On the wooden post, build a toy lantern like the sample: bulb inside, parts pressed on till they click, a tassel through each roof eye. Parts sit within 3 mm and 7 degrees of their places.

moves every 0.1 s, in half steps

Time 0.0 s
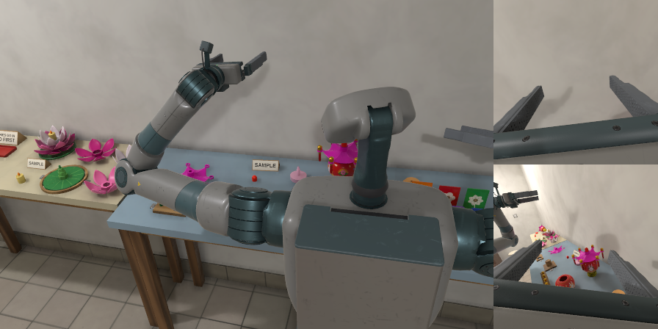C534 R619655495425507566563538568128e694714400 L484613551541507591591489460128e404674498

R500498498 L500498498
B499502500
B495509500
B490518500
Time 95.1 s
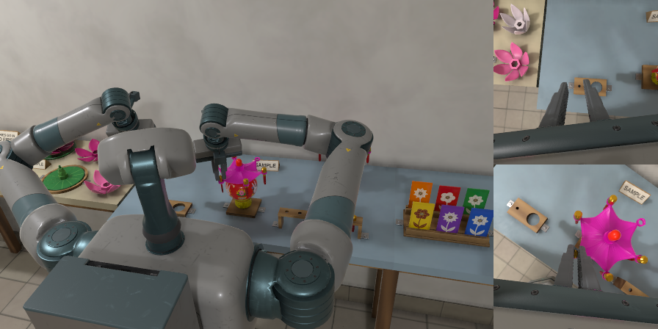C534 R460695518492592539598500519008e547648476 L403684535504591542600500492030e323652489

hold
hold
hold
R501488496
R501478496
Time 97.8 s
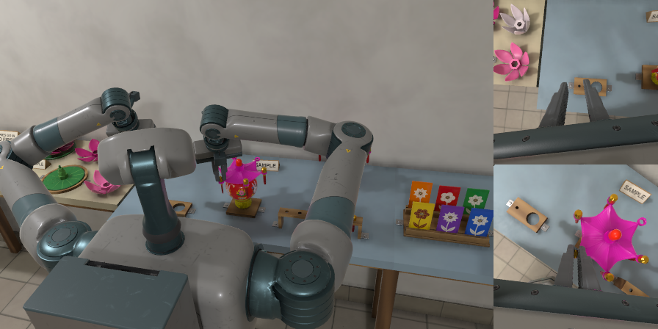C534 R460695518492592539598500519008e547648476 L403684535504591542600500492030e323652489

hold
hold
R501496496502500500521
R501494496
R503484491
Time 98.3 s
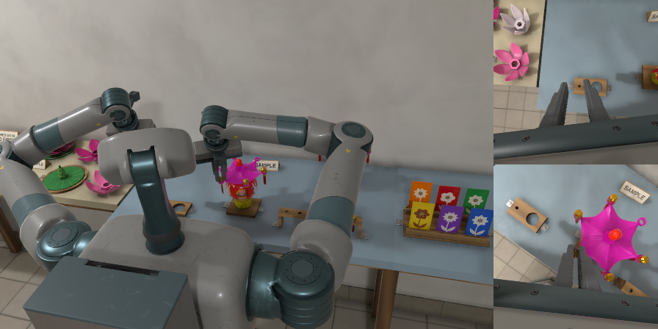C534 R460695517493592540598500519008e547648476 L403684535504591542600500492030e323652489

R504472485500500500500
R510456476
R521446468500502500500
R548448459500506500500
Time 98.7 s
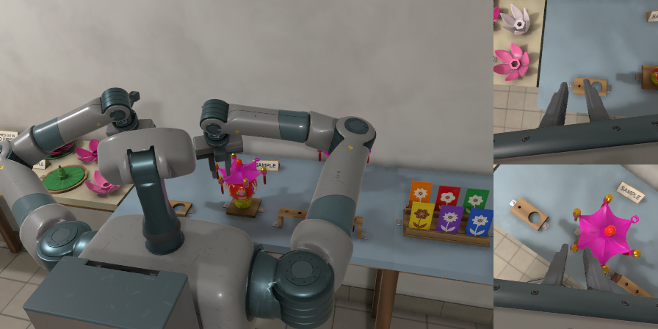C534 R462688514493592540598500518029e548645475 L403684535504591542600500492030e323652489

R577458453500510500500
R605478450500514500500
R623494449500516500500
R632506451500518500500
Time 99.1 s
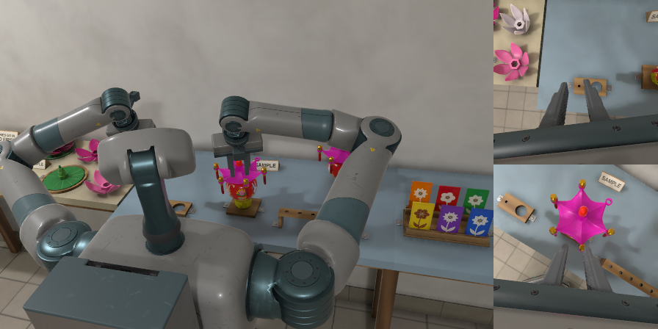C534 R478685506496591541599500511029e560642469 L403684535504591542600500492030e323652489

R634514453500520500500
R634522455500522500500e606520421
R634526455500524498500
R637530457500524498500
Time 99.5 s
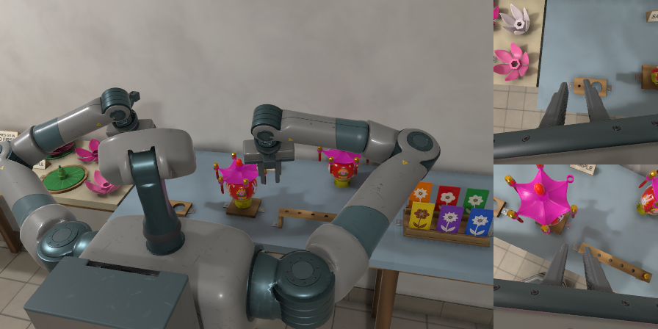C534 R500688500500591541600500499029e578645456 L403684535504591542600500492030e323652489

R635532459500524498500
R635536461500526500500
R633538461500526500500
R634542463500524500500
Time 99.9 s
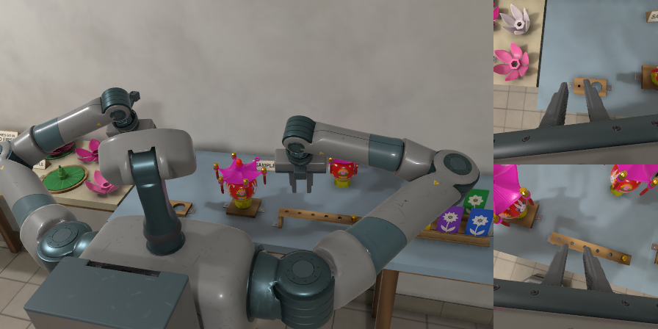C534 R522694494506591541599500485029e594651440 L403684535504591542600500492030e323652489

R632546466500522500500e572536384
R631550470500522498500e568536383
R627556473500520498500e558534385
R620564480502518498500e545536391
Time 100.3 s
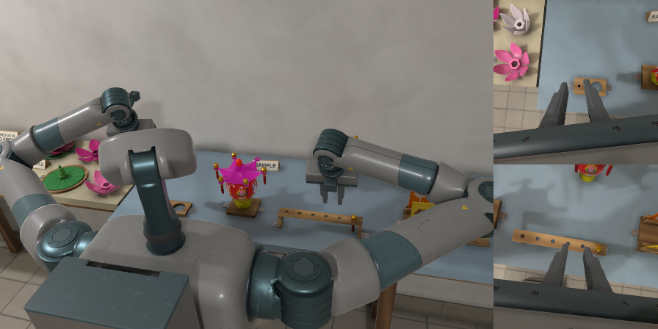C534 R543703490511591540596500473029e605657421 L403684535504591542600500492030e323652489

R608570488502514500500
R581572501502510500500
R555570511500508500500
R527558516
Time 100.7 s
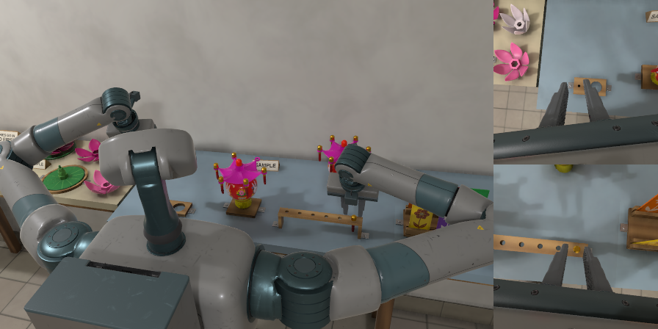C534 R556715490513591539595501468029e610663408 L403684535504591542600500492030e323652489

R513546516
R506526509
R503512504
hold
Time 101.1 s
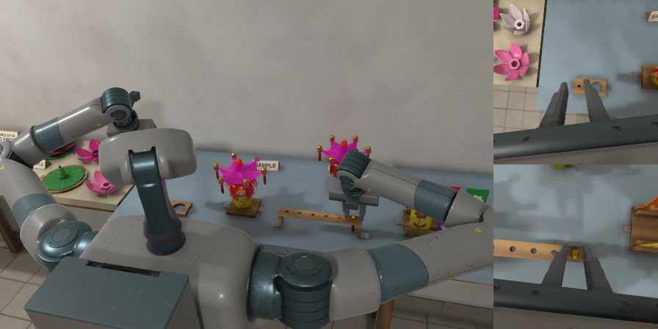C534 R557720492514591539594500467029e610666408 L403684535504591542600500492030e323652489

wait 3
R498498498
R496498499
hold
R498498500
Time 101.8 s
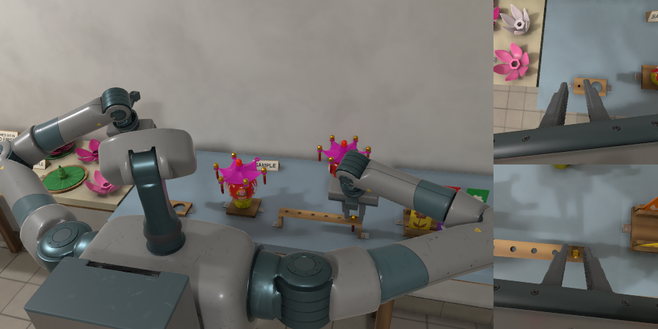C534 R557720492514591539594500467029e610666408 L403684535504591542600500492030e323652489

hold
hold
R500498498500500500478
hold
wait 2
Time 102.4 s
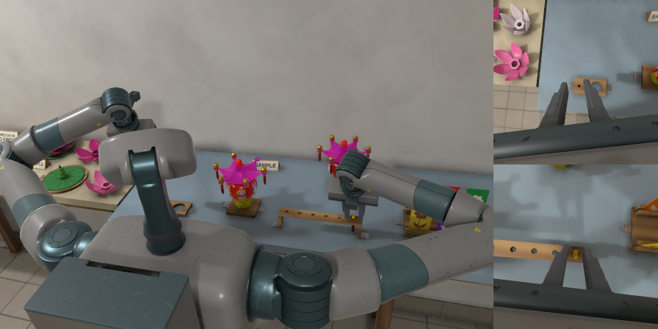C534 R557720492514591539594500467015e610666408 L403684535504591542600500492030e323652489

hold
hold
R500490498
R500476498
